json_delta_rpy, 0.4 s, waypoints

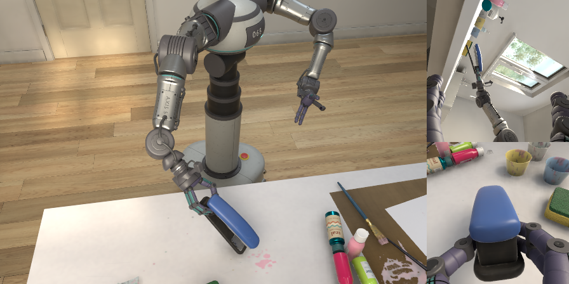R 358 -575 852, 84 -5 -55, 1 -100 10, 21, tips 0 -18 95, 8 15 96, -8 15 96. L 362 -79 799, 37 -92 15, 33 28 90, 83, tips 0 50 96, 8 -49 97, -8 -49 97. Camera 617 -933 1455, -42 59 -69, 81 59 1

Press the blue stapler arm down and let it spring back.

{"right": {"position": {"x": -13.2, "y": -1.1, "z": -24.6}, "rotation": {"roll": 0.0, "pitch": 0.0, "yaw": 0.1}, "grip": 0.08, "thumb": {"thumb_x": 0.0, "thumb_y": 34.5, "thumb_z": -23.2}, "index": {"index_x": 0.0, "index_y": -30.9, "index_z": -21.8}, "middle": {"middle_x": 0.0, "middle_y": -29.0, "middle_z": -16.0}}, "left": {"position": {"x": -0.1, "y": 0.1, "z": 0.1}, "thumb": {"thumb_x": 0.0, "thumb_y": -0.1, "thumb_z": 0.0}, "index": {"index_x": 0.0, "index_y": 0.7, "index_z": 0.1}, "middle": {"middle_x": 0.0, "middle_y": 0.4, "middle_z": 0.2}}}
